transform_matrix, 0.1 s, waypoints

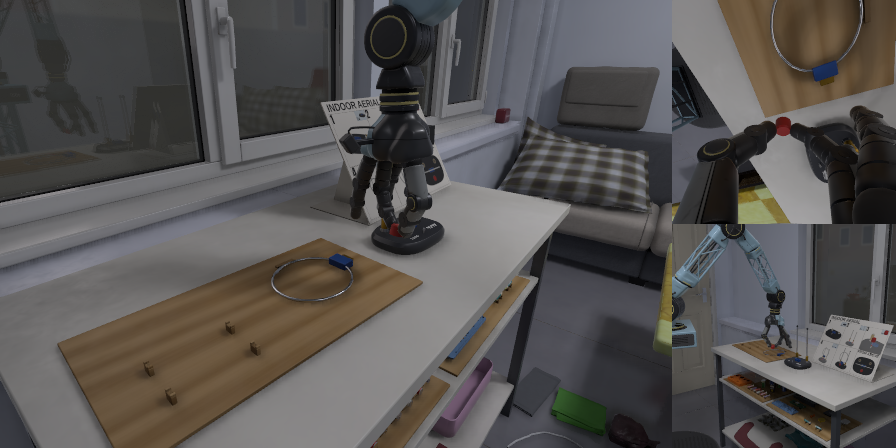R 616 36 105, -7 -1 -100, 99 -13 -7, 16, tips 0 -22 175, 30 95 176, 0 18 178, -30 95 176. Camera 152 457 352, 78 -50 -38, -54 -84 0
matrix: 0.131 0.989 -0.070 0.616 0.991 -0.132 -0.008 0.036 -0.017 -0.068 -0.998 0.105; gripper: 0.016; thumb: 0.000 -0.022 0.175; index: 0.030 0.095 0.176; middle: 0.000 0.018 0.178; ring: -0.030 0.095 0.176

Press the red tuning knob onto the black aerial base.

matrix: -0.262 0.965 0.009 0.629 0.965 0.262 0.012 0.008 0.009 0.012 -1.000 0.108; gripper: 0.002; thumb: 0.000 -0.010 0.171; index: 0.030 0.095 0.177; middle: 0.000 -0.002 0.170
